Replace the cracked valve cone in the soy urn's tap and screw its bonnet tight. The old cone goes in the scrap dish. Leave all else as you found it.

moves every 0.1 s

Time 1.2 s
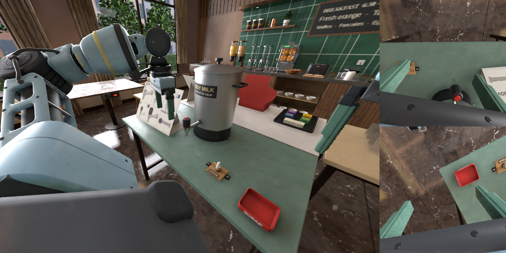C531 R557533274500600500450500586110e576500202 L476551358500600499449501586110e406514331

L500500500500500500460
R504500494 L503501506500504500460e504498502
R511500485 L509502516501510500460e511492504
R520500474 L517502528501514500470e521491510
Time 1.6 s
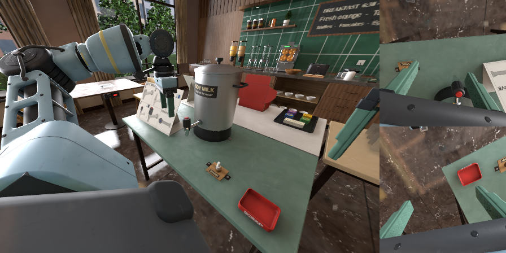C531 R559533271500600500450500586110e578501199 L478551361500600499456501590082e408512332

R528500464 L523503539501516500500e530494517
R531500460 L526505544500516500500
R531500460 L526506545500515500500
R528501463 L523509541501515500500
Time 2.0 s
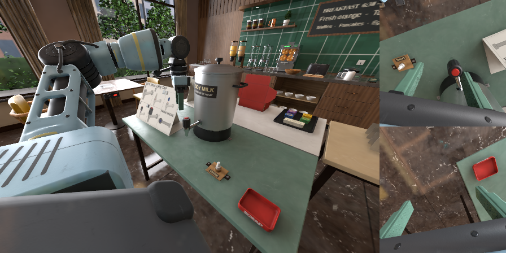C531 R574533252500600500450500586110e587503182 L489554382500600499481501598066e423509340

R523501468e509505468 L519510533501516500500
R517500476 L514511524501516500500
R512499484 L508511514501515500500
R506500491 L503508507501511499500
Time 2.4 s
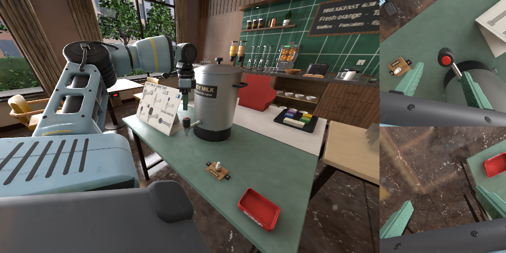C531 R581533243500600500450500586110e590506171 L494558390499600500504500600066e433509344

R502500497 L501504502
L500501500
hold
L500500500500500500496
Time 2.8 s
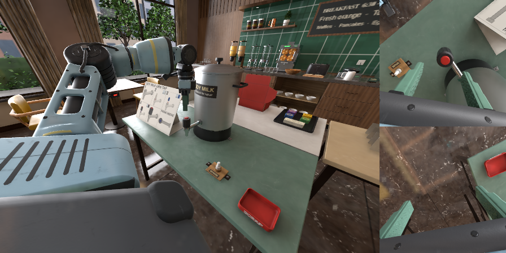C531 R581533242500600500450500586110e590506170 L494559391500600500506500600066e433510344

R500500500 L500505501500505500500
L501512503500513500500
L501521504500518501500
L501528504500519501500
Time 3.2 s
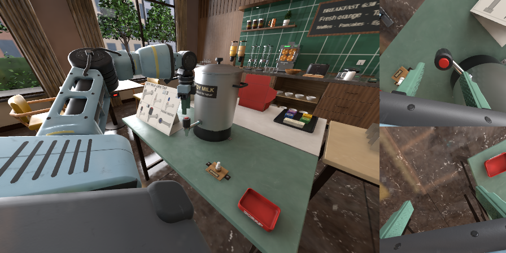C531 R581533242500600500450500586110e590506170 L495566392500600500526500597062e433513345

L500531502500519500500
L500532501500519500500
L500530500500519500500
L500526500500519500500
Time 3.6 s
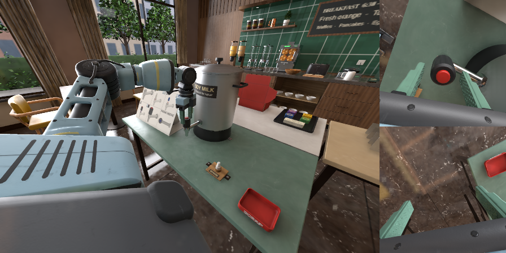C531 R581533242500600500450500586110e590506170 L495579392500600500553500585062e432519348

L500520500500519500500
L500514500500519500500
L500507500500513500500
L500503500500506500500
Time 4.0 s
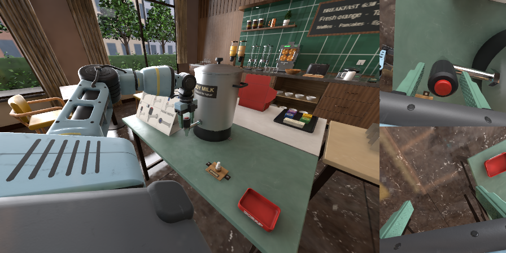C531 R581533242500600500450500586110e590506170 L495584392500600500571500570062e431523349

hold
hold
L500500500500499500469
hold
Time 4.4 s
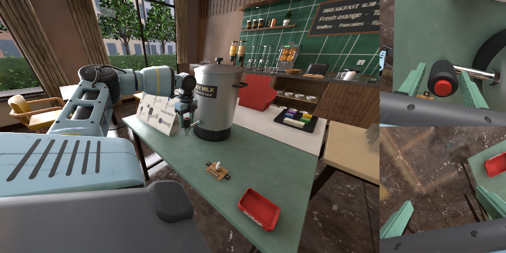C531 R581533242500600500450500586110e590506170 L495584392500600500571500570051e431523349

hold
hold
hold
hold
L500500500500495500500
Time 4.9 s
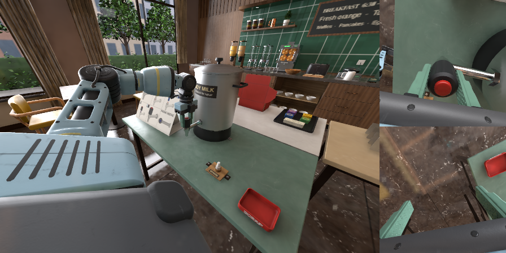C531 R581533242500600500450500586110e590506170 L495584392500600500571500570041e431523349

L500499500500475500500
L500499500500455499500e502492498
L500499500500446499500
L500499500500445499500
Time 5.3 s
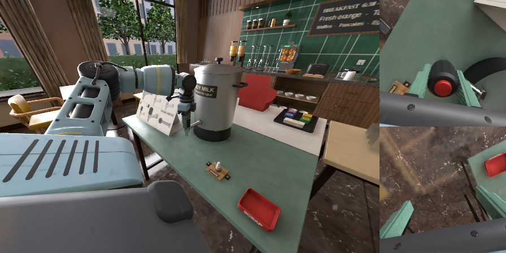C531 R581533242500600500450500586110e590506170 L495584392500600500522500597041e432520348

L500499500501446499500
L500499500501446499500
L500499500501445499500e504489497
L500499500501446499500
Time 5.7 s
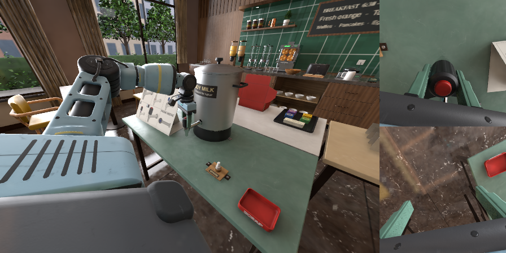C531 R581533242500600500450500586110e590506170 L495584392499600499443500582041e434516347

L500499500501446499500
L500499500502445499500
L500499500502446499500e505486495
L500499500501446500500
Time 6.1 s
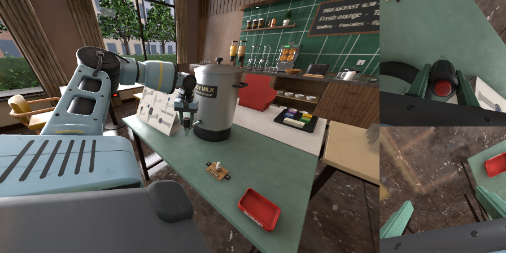C531 R581533242500600500450500586110e591506170 L495584392500600499401500514041e436512346

L500499499501446500500
L501499499501446500500
L501499499501446500500e511484493
L501499499501446500500
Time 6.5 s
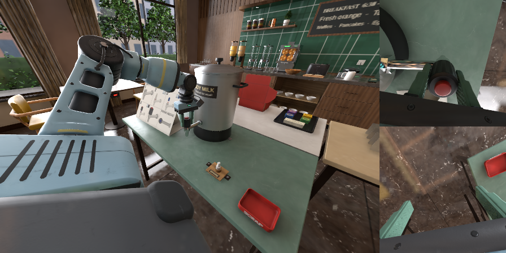C531 R581533242500600500450500586110e591506170 L495584392500600499423499436041e440506343

L501499499501446500500
L501499499501446500500e515483491
L501499499501445500500
L501499500501451500500
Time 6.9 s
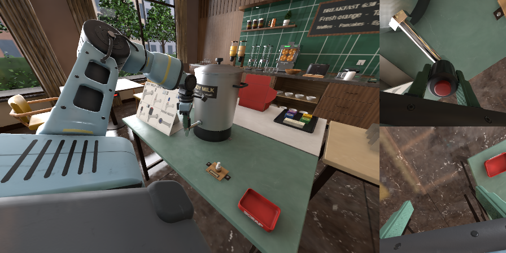C531 R581533242500600500450500586110e591506170 L495584392500600499485499401041e446500340

L501499500502471500500
hold
hold
L501499500501501500512
